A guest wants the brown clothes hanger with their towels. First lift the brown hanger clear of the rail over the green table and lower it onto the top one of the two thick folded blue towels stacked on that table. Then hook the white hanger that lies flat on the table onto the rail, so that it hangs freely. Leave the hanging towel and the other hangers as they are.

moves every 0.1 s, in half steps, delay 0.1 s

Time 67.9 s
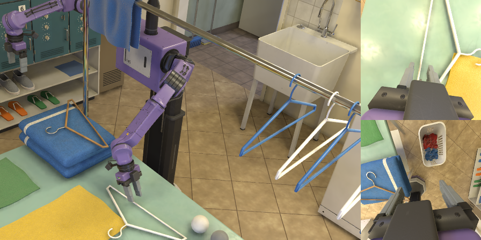C534 R341753708500600500429500570094e400691768 L489823586532591475438500421035e515722651

hold
L500502500
L500506500
L500510500
L500514500
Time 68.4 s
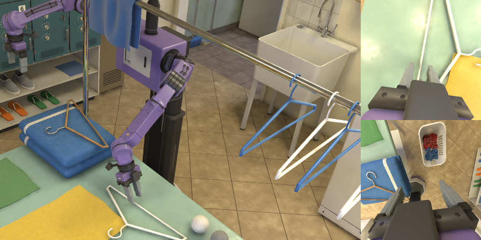C534 R341753708500600500429500570094e400691768 L489823586532591475438500421035e515722651

L500514500
L501514502
L501514502
L500514500
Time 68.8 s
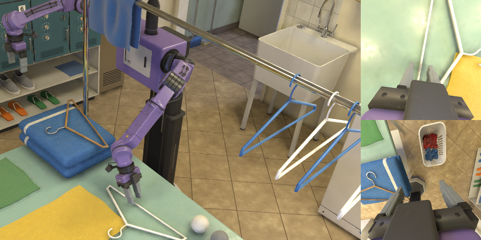C534 R341753708500600500429500570094e400691768 L489826586532591475438500421035e514724651

L500514500
L500514500
L501514502
L500514500
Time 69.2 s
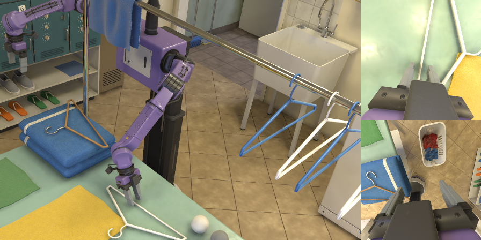C534 R341753708500600500429500570094e400691768 L489828586532591475438500421035e513726650

L500514500
L498514501
L500500500
hold
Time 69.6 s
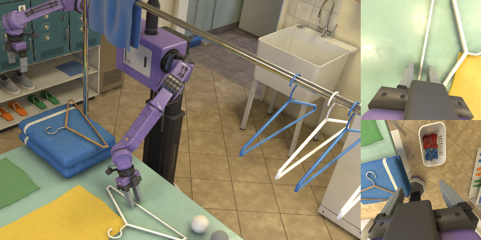C534 R342753708500600500429500570094e400691768 L489829586532591475438500421035e512727650

hold
hold
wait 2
L500498500
L500498500500500500465
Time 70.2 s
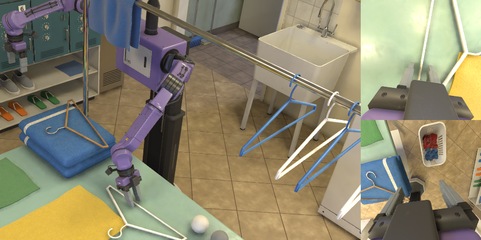C534 R341753708500600500429500570094e400691768 L489829586532591475438500421035e513726650

hold
hold
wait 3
L500488500
L501476502
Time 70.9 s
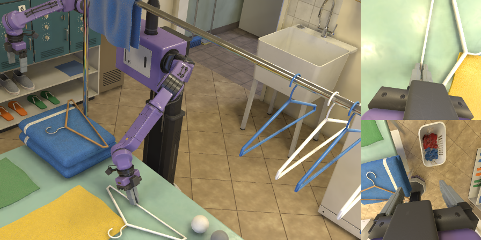C534 R341753708500600500429500570094e400691768 L489829586532591475438500421008e513726650

L499458503
L499448503
L500440500
L500444500
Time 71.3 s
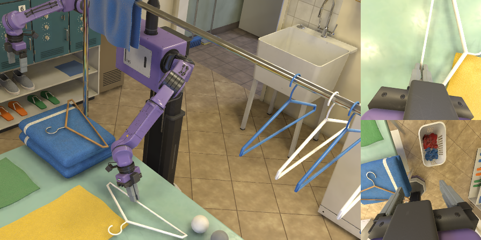C534 R341753708500600500429500570094e400691768 L488823586531592475438500422008e515720651

L500460500
hold
hold
hold
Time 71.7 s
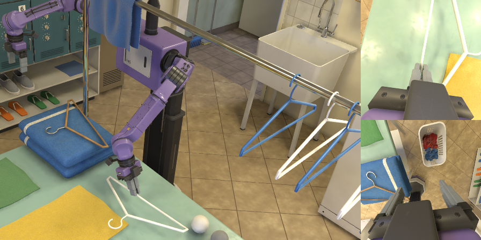C534 R341753708500600500429500570094e400691768 L488816586532592475438500422008e516717652

hold
L495482494500504504500e517496499
L485466487501510513500
L472444478503516521500
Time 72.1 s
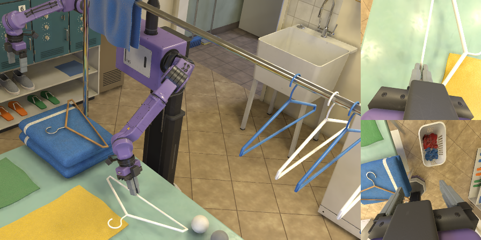C534 R341753708500600500429500570094e400691768 L488814585529592475437499423008e518717652

L458432471505522529500
L447424467505524535500
L441422468505526540500
L442424470506528541500
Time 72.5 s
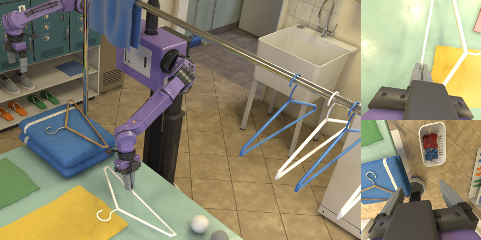C534 R341753708500600500429500570094e400691768 L480803581509596475428489431008e525715652

L445428472504528542500e546514494
L450430477504526542500e547520496
L456432481505526544500e545522497
L465434486505526544500
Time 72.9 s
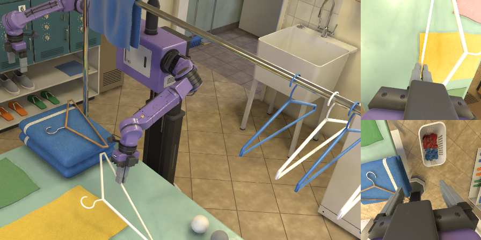C534 R341753708500600500429500570094e400691768 L471791576483596479423473442008e532717651

L471434489503526545500
L476434496501524544500
L483432501501524544500
L488430508499524545500
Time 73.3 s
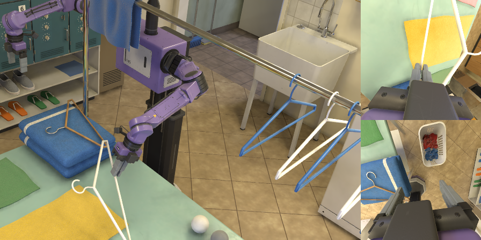C534 R341753708500600500429500570094e400691768 L467781575457589484424455453008e539720652

L495426513499524545500
L500422520497524546500
L506416526497524546500
L510410535494524545500
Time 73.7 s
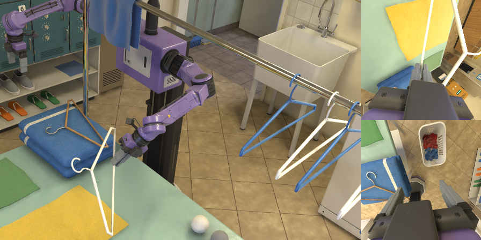C534 R341753708500600500429500570094e399691768 L467769578434575490432436464008e549723653

L515404542494524545500
L519396551492524545500
L523390560492524545500
L530382570492524544500
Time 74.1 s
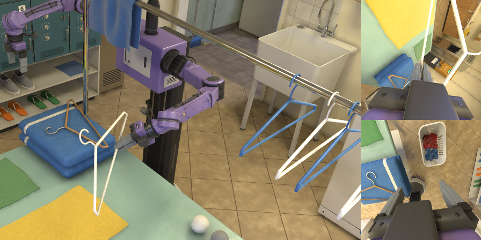C534 R341753708500600500429500570094e399691768 L469752585417555497447419475008e560728657

L535378576491522542500
L541376583492522539500
L544378585492520535500
L547380586491518533500
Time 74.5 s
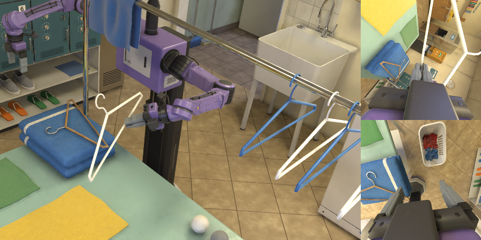C534 R341753708500600500429500570094e399691768 L476732598407535505464408485008e571734663

L547382586492516530500
L549384587491514528500
L550386589491512524500
L552386588492512521500
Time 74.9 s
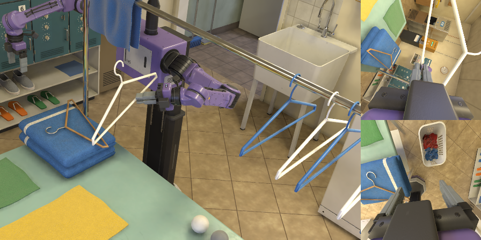C534 R341753708500600500429500570094e399691768 L484713611403520511479403492008e577741668

L552386588491510519500
L552388588493510519500
L549390587492508517500
L544398581493508514500
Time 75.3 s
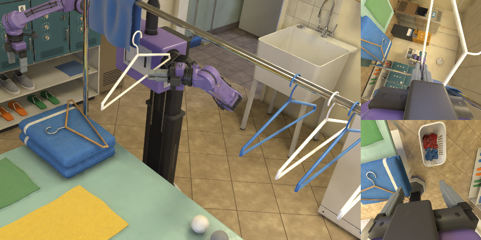C534 R341753708500600500429500570094e399691768 L492695626402510515489401498008e579745671

L537410571492506512500
L528430555493506510500
L519450540497504508500
L510470522
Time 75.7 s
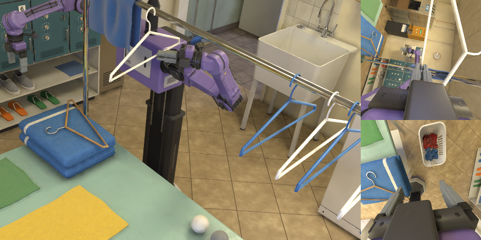C534 R341753708500600500429500570094e400691768 L497682636402505517495400502008e579745671

L505486511499502503500
hold
hold
hold
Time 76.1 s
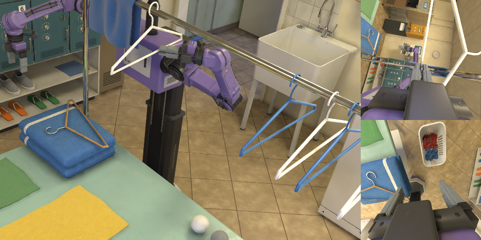C534 R341753708500600500429500570094e400691768 L498680637402504518497400502008e579744671

L509502509e509502509
L517502518e510512513
L529502529
L533502533
L530506532
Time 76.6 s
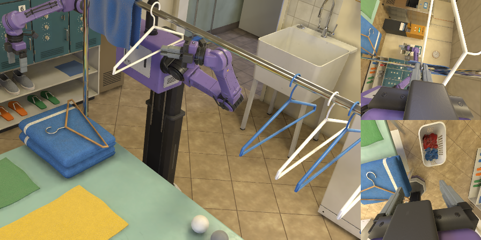C534 R341753708500600500429500570094e400691768 L501681640402504518497400502008e581747673

L524508528
L519512522
L517514518
L516518515
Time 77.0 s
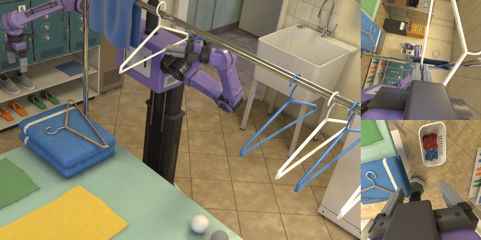C534 R341753708500600500429500570094e400691768 L505682644402504518497400502008e582751675

L514520516
L513522514
L510522513
L509524509
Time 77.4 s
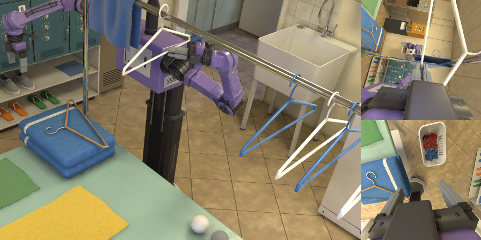C534 R341753708500600500429500570094e400691768 L507686646402504518497400502008e583754677

L506524508
L504524505
L502520504
L500514500
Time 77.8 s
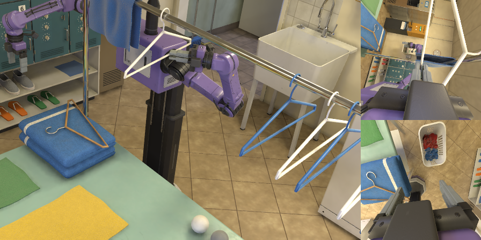C534 R341753708500600500429500570094e400691768 L508689648402504518497400502008e583758679

hold
hold
hold
hold
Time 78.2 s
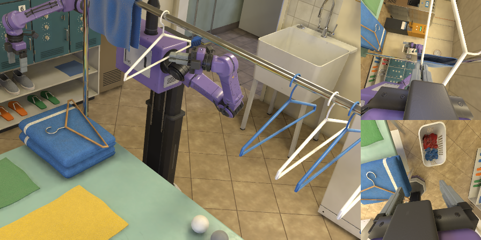C534 R341753708500600500429500570094e400691768 L508691647402504518497400502008e583758680

L501500502500500500532
hold
hold
hold
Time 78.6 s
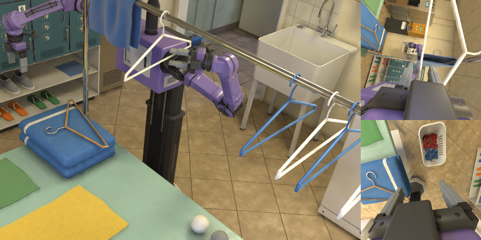C534 R341753708500600500429500570094e400691768 L509691648402504518497400502040e583758680

L505500497
L516500492
L535498486
L555498477
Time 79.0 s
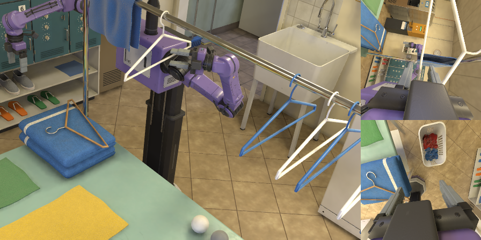C534 R341753708500600500429500570094e400691768 L511691647402504518497400502040e584758680

L571498472
L581498465
L585498465
L585498465
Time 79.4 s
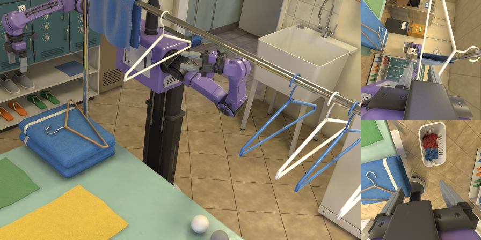C534 R341753708500600500429500570094e400691768 L523691642402504518497400502040e584757680

L578498468
L566498471
L548498480
L527500487
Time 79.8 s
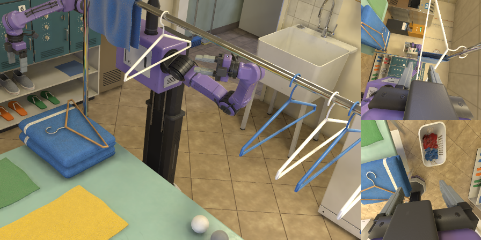C534 R342753708500600500429500570094e400691768 L535690637402504518497400502040e584754679

hold
hold
hold
hold
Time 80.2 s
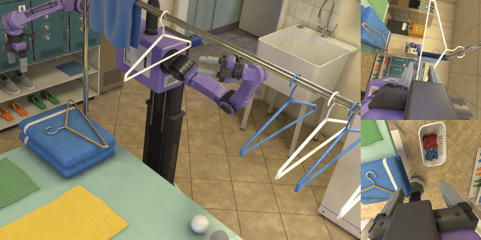C534 R341753708500600500429500570094e400691768 L536690636402504518497400502040e584754679

hold
hold
hold
hold
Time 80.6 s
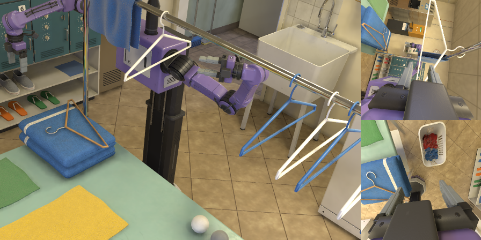C534 R341753708500600500429500570094e400691768 L536690636402504518497400502040e584754678

hold
hold
hold
hold
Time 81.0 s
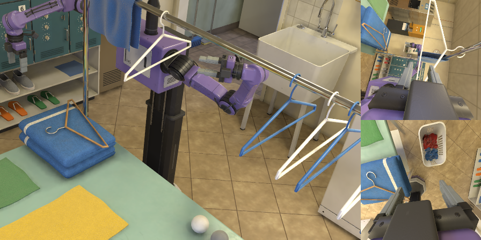C534 R341753708500600500429500570094e400691768 L536690636402504518497400502040e584754678

done
